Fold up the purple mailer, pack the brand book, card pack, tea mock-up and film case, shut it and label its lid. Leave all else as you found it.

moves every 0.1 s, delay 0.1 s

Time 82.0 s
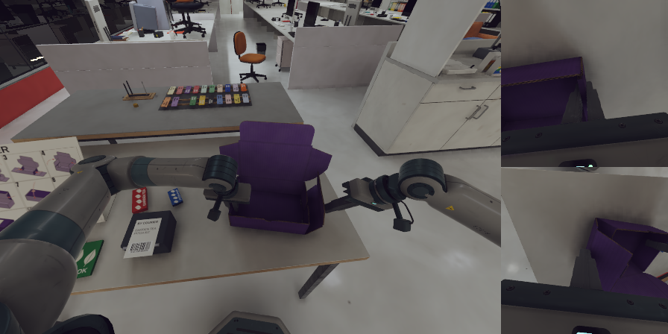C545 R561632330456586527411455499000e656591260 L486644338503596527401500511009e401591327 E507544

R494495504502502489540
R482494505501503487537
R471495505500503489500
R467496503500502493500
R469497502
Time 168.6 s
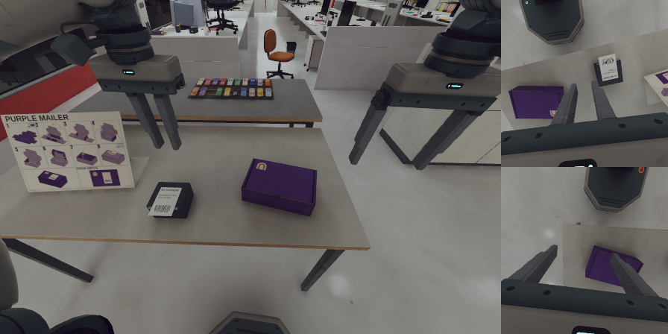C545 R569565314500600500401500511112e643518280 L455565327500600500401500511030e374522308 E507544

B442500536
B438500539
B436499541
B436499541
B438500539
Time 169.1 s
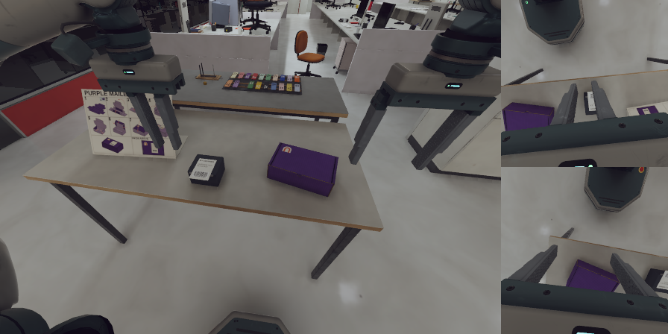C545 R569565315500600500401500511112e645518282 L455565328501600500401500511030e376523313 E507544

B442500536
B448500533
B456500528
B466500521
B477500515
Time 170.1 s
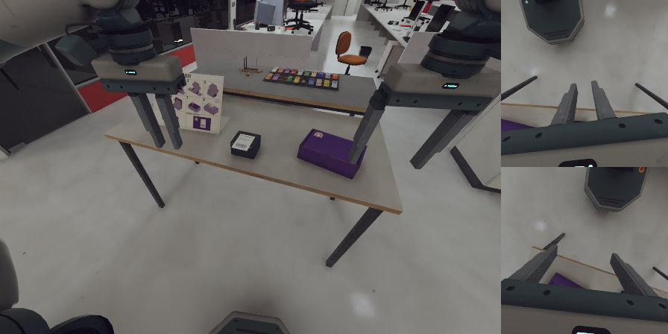C545 R569565316500600500401500511112e644518283 L455565329500600500401500511030e376523313 E507544

hold
hold
hold
hold
hold
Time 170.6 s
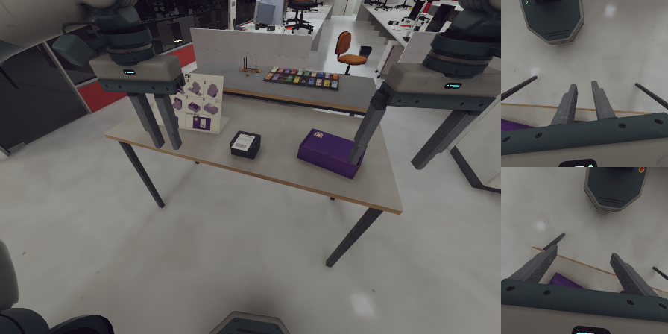C545 R569565315500600500401500511112e645518283 L455565328500600500401500511030e376523313 E507544

hold
L501501502501501501500
L507514518507508504500e511494506
L514529538513515508500e521498516
L520538550517520511500e529504524
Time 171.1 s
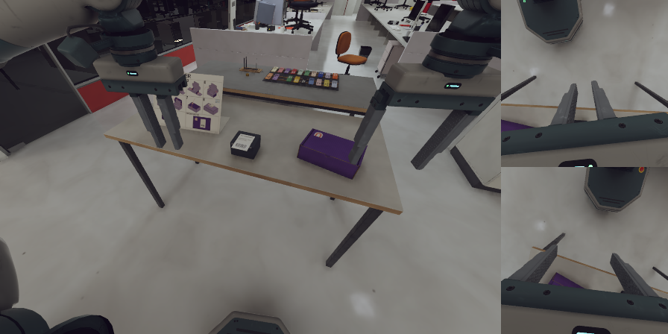C545 R569565315500600500401500511112e645518283 L456567330499600503401498514030e377522314 E507544

L522540555519522512500e531512527
L522538554520523512500
L520535551521524512500
L517530545522525512500
L515525540523525512500
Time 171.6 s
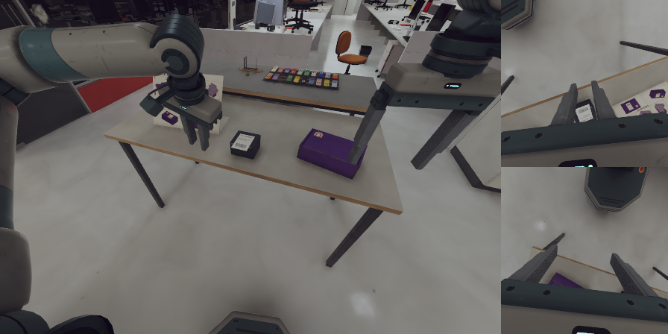C545 R569565315500600500401500511112e644518282 L465584354486594532413473542030e390526325 E507544

L513519535523525512500
L513516531522525513500
L512514528522526513500e504515505
L512513526522526513500e501516503
L512511525522526513500
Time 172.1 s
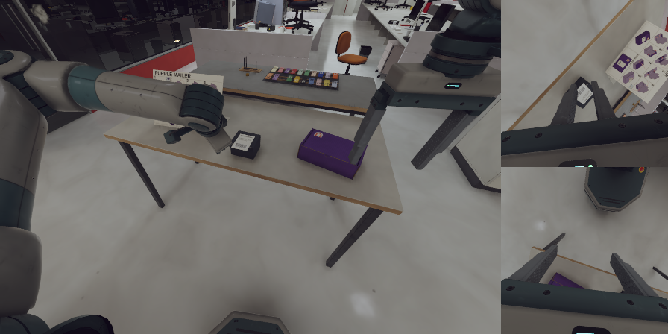C545 R569565315500600500401500511112e644518282 L471594371488574566442441556030e395534330 E507544

L512512523522525513500e490526500
L512512523522525512500
L513514522522525512500
L513516523522526513500
L514521524522525513500
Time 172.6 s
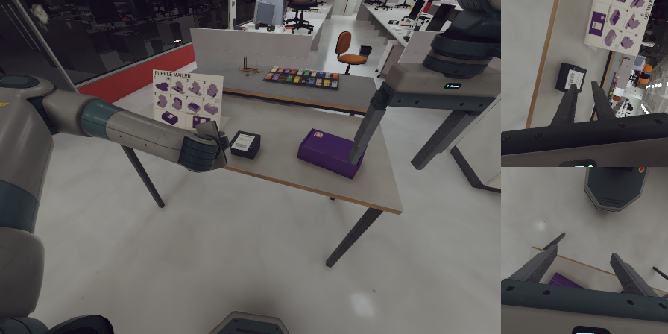C545 R569565315500600500401500511112e644518282 L476599382504550587475417549030e391544329 E507544

Re499501502 L515533525520523512500e491532496
Re499502502 L514546526517519510500e499537499
L512558524510513506500e508542503
L509560520505507503500e514541505
L505542512
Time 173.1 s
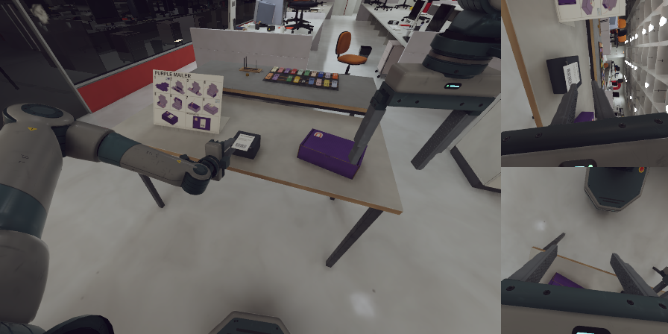C545 R569565315500600500401500511112e644518282 L483617395530525592507403524030e389558328 E507544

L502520505
hold
hold
hold
L502503507
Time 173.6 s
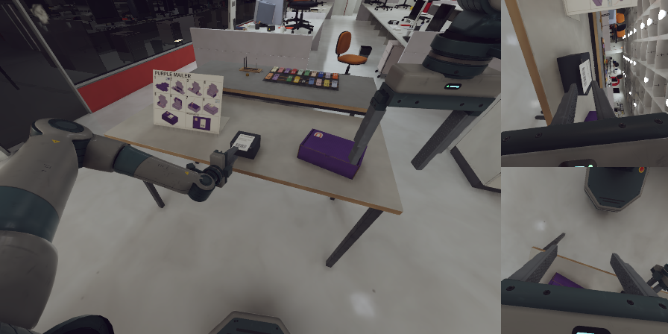C545 R569565315500600500401500511112e644518282 L484628398532524592508403522030e392566329 E507544

L504506515
L506507521
L507506522
L507503523e514500507
L507502521e514498507
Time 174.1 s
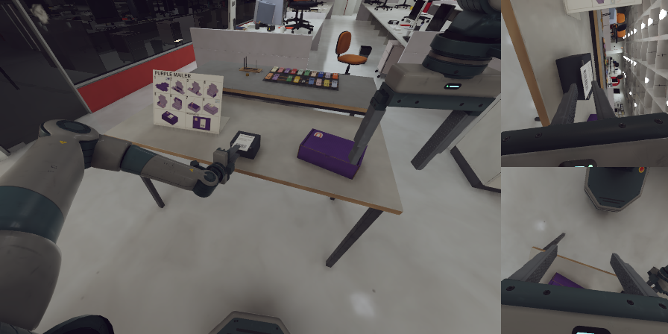C545 R569565315500600500401500511112e644518282 L486630405532524592508403523030e395568331 E507544

L505500514
hold
hold
hold
hold
hold
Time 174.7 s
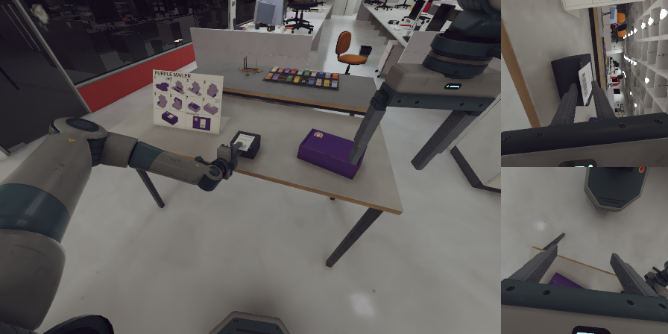C545 R569565315500600500401500511112e644518282 L488631411532524592508403523030e398567332 E507544

L500499499500500500470
hold
hold
hold
L499502499
hold
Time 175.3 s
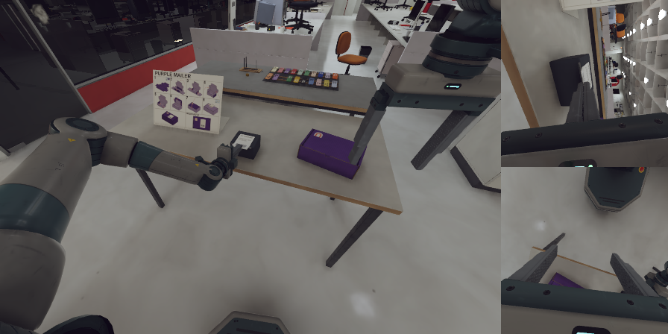C545 R569565315500600500401500511112e644518283 L488630411532523592508403522000e398567333 E507544

hold
L499501499
L500500499
L499497498
L499493498
L499488496
L498484495
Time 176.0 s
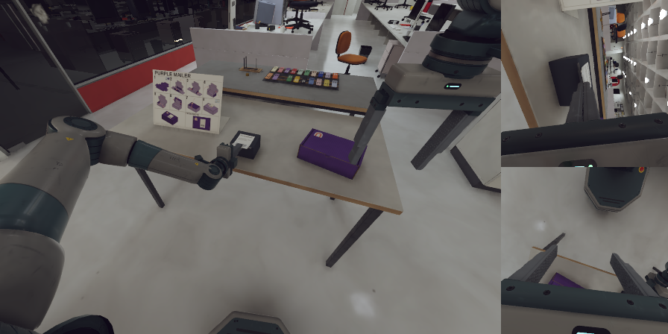C545 R569565315500600500401500511112e644518282 L488629411532524592508403523000e398566332 E507544

L498478494
L497471494e494479499
L497457491e492469498
Re499502502 L496445488500499500500e488461495
L493438485499498500500e484456492
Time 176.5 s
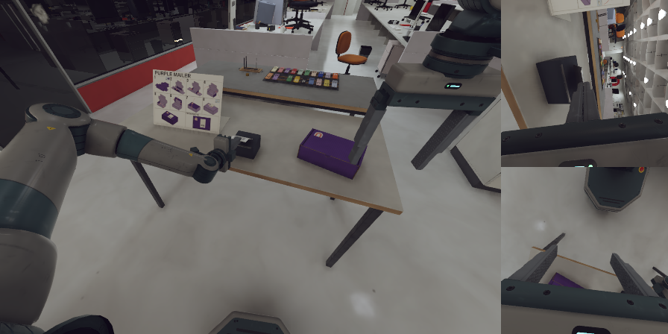C545 R569565315500600500401500511112e644518282 L487618408532524592508403523000e395558331 E507544

L490437482497498501500e485454489
L485440478495496501500e484451486
L482443475494494501500e485449484
L479444472492493502500
L477445470492492502500
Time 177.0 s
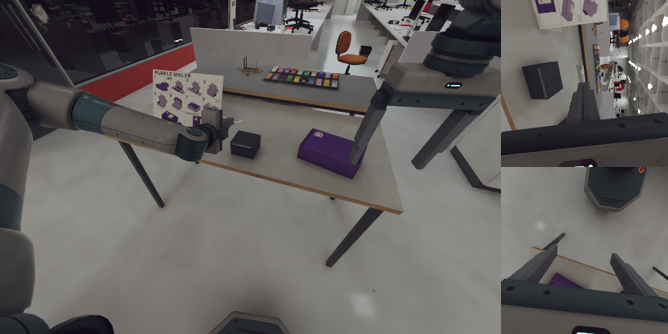C545 R569565315500600500401500511112e644518282 L481588399526530592507405529000e387536326 E507544

L476446469491492502500
L476447470491492502500e490450473
L476447470491492503500e491449470
L477450471491492503500e493454470
L485465479494494502500
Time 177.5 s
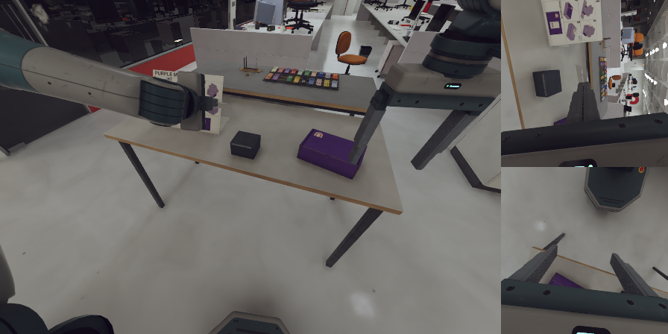C545 R569565315500600500401500511112e644518282 L471564385514543589506410543000e381514314 E507544

hold
L498496498
hold
hold
hold
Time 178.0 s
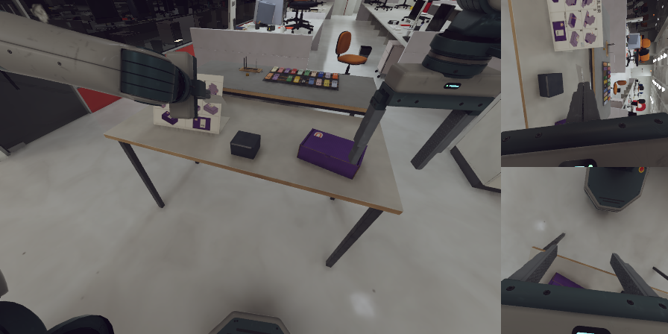C545 R569565315500600500401500511112e644518282 L468558382510547588506412547000e380506308 E507544

hold
L500498498
L500498499
hold
L499498499
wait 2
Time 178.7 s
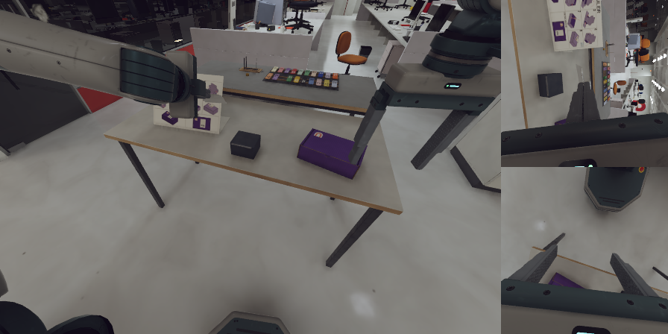C545 R569565315500600500401500511112e644518282 L468558381510547588506412547000e380506308 E507544

hold
B502500497
B510501487
B521502474
B532502461
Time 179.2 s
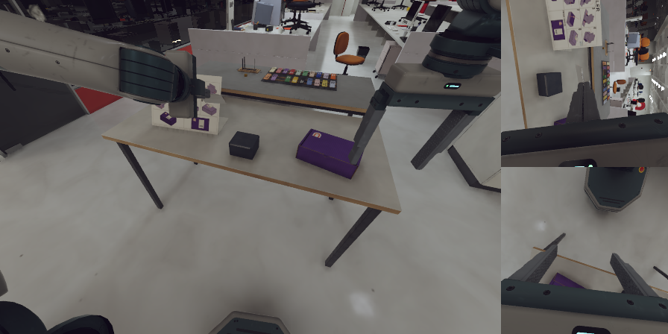C545 R569565315500600500401500511112e645518283 L468557382510547588505412546000e381506311 E507544

B540502450
B547503441
B551503436
B552502434
L501498497 B551502434
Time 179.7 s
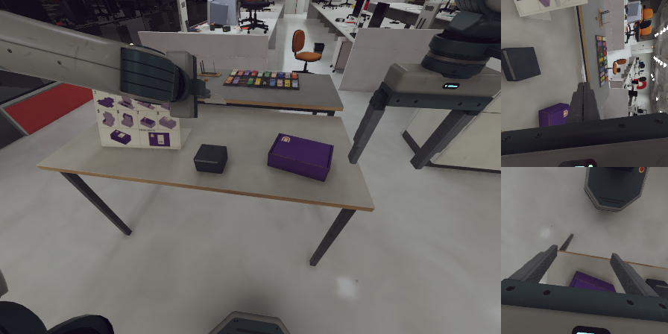C545 R569565316500600500401500511112e645518283 L468558382510547588505412547000e380506308 E507544

B548502438
B542502446
B534502456
B525502467
B515501481
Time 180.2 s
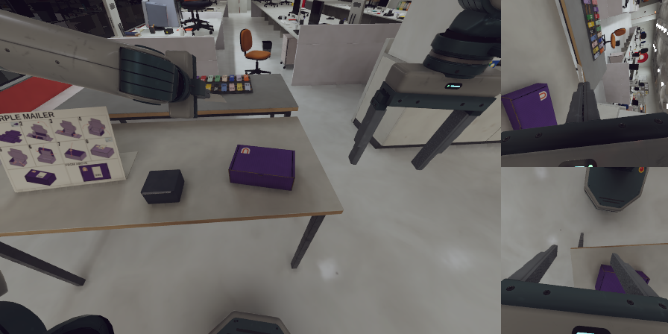C545 R569565315500600500401500511112e644518281 L468558381510547588506412547000e380505307 E507544

hold
hold
hold
hold
hold
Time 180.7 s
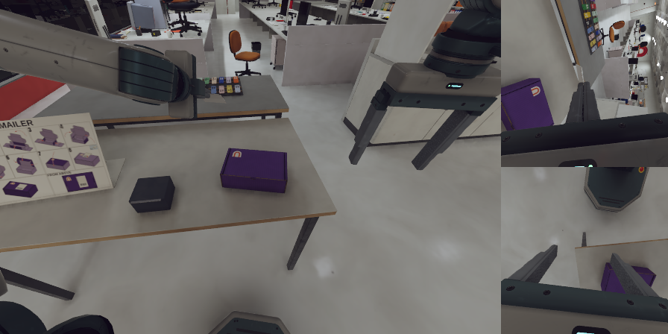C545 R569565315500600500401500511112e644518282 L468557381510547588505412546000e380506308 E507544

hold
hold
hold
R490508522499500500460 L519518497
R481518546498500500460 L538537496
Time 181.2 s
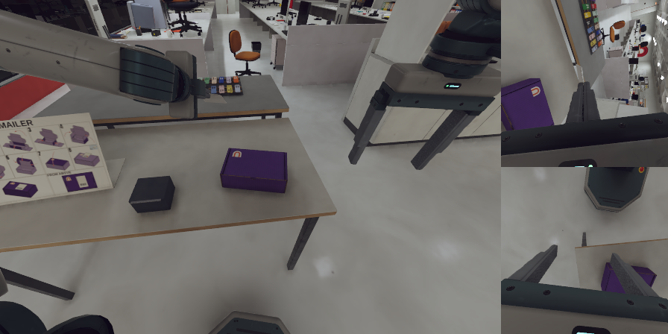C545 R569565315500600500401500511112e644518282 L468558381510547588506412547000e380506308 E507544

R475527564497500500460e466513546 L552552497e562516550
R475529567497500501460e464513545 L554555497e567521548
R474527565498500501472e461513543 L553553494e569525543
R473525563498500501500e457514542 L553551491
R473525564499500500500 L553551492
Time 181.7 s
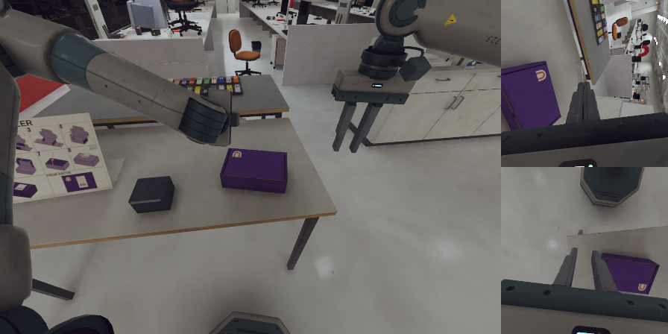C545 R559576340499600494401500511030e630523300 L488579380509547588505412547000e405513327 E507544

R473526565499500500500 L551553494
R473527566499500500500 L540560496e555548523
R472527565499500501500 L527563496e541550517
R470528563499500500500 L512553496e526543510
R467531558499499500500 L503538495
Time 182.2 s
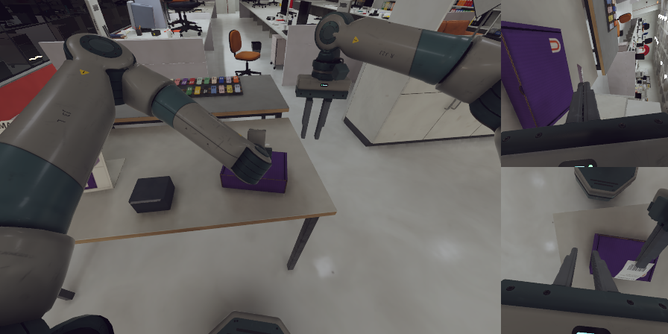C545 R547587367499599490401500511030e606531317 L508602379509547588506412547000e432532340 E507544

R460537545 L499526494
R453544531501500500500 L499521492500500500500
R448549520 L499520491
R447552514 L499519490
R452557510 L499516492
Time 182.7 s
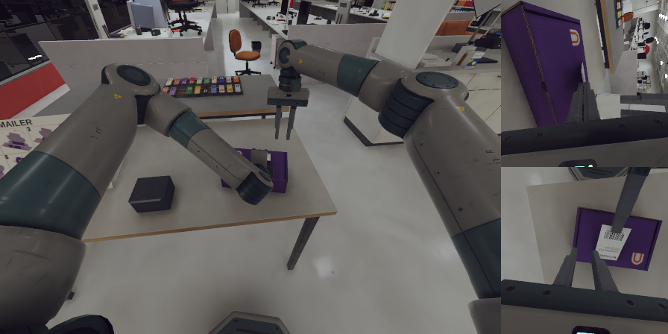C545 R528605389499599487401500511030e577542328 L510619376509547588505412546000e437543342 E507544

R460558507 L499514493e504512501
R476541503 L500511496e502509501
R489520500 L500508496e504507500
R498508500
R501508500 L501500498
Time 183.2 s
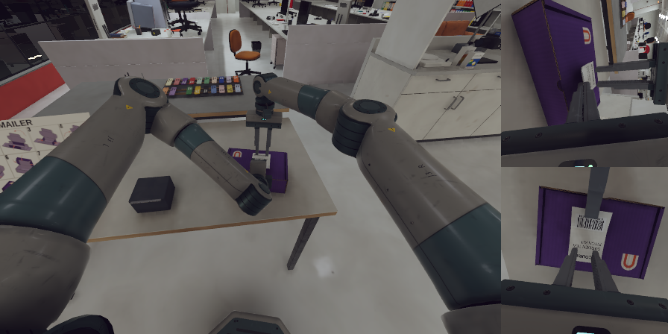C545 R512627393499599487401501511030e560554329 L510626374509547588505412546000e439549342 E507544

R501509500
R500508500
hold
hold
hold
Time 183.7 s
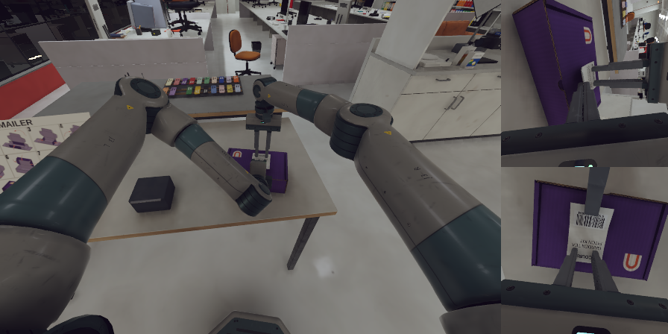C545 R512630393499599488401500511030e559556330 L510626374509547588505412546000e439549343 E507544

hold
hold
hold
L501500500
hold
hold
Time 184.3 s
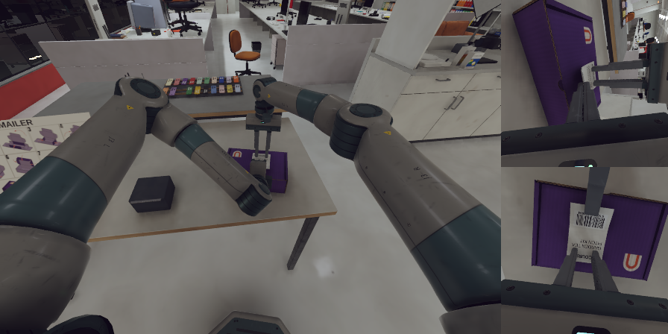C545 R512630394499599488401500511030e559556330 L510626374509547588505412546000e439549343 E507544

hold
L501498498500500500510
L501497495
L499495481498500500500
L497494466495500500500
